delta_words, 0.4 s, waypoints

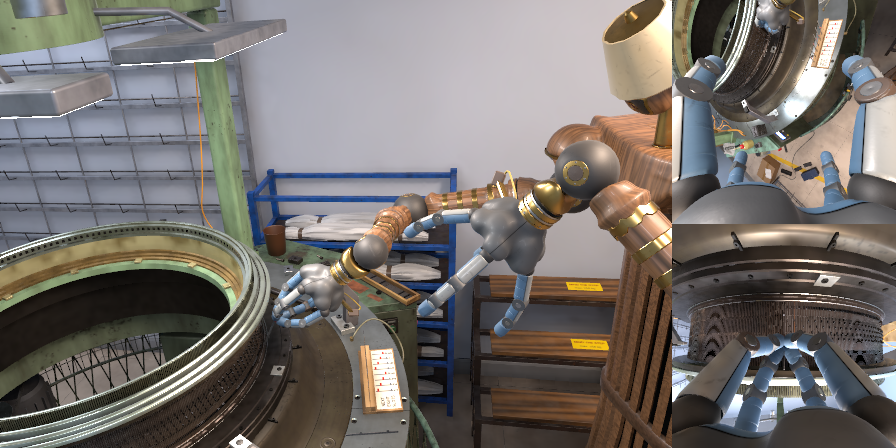R -191 761 1148, -81 58 3, -43 -56 -70, 4, tips 0 -11 179, 12 0 179, 0 12 179, -12 0 179. L 170 487 815, -55 76 34, 57 4 82, 195, tips 0 110 179, 110 0 179, 0 -110 179, -110 0 179. Camera 996, -3 41 91, 100 7 0

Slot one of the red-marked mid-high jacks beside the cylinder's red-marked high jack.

R left 14 up 1 tipnear 2 ccw 1 tipleft 3 close 4t500503499i494500498m498494497r506501497 L right 0 tipaway 0
